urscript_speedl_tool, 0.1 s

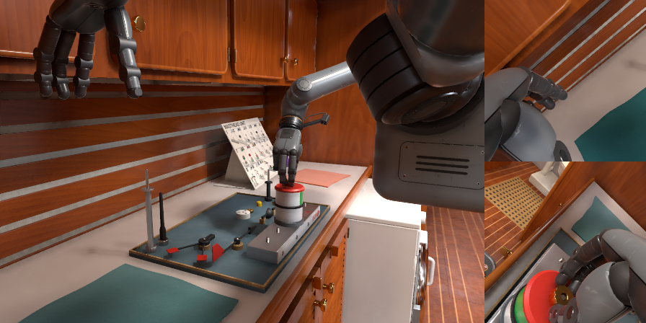R 127 226 891, 0 100 1, -37 1 -93, 21, tips 16 29 123, 25 67 125, 6 66 124, -13 41 58. L -180 -7 446, 0 100 1, 86 1 -50, 96, tips 17 13 122, 29 -106 123, 6 -107 125, -18 -107 121. Base. Camera 390, 0 20 98, 100 1 0

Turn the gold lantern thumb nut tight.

speedl(in_tool([0.000, 0.000, 0.000, 0.03, 0.01, -1.96]), a=5) # right
rq_move(194) # right
set_thumb([0.000, 0.000, 0.000]) # right
set_index([0.001, 0.016, 0.001]) # right
set_middle([0.000, 0.015, 0.002]) # right
set_ring([0.000, 0.000, 0.000]) # right
speedl(in_tool([0.000, 0.000, 0.000, 0.00, 0.00, 0.00]), a=5) # left
rq_move(0) # left
set_thumb([0.000, 0.000, 0.000]) # left
set_index([0.000, 0.000, 0.000]) # left
set_middle([0.000, 0.000, 0.000]) # left
set_ring([0.000, 0.000, 0.000]) # left
set_base([0.000, 0.000, 0.00])
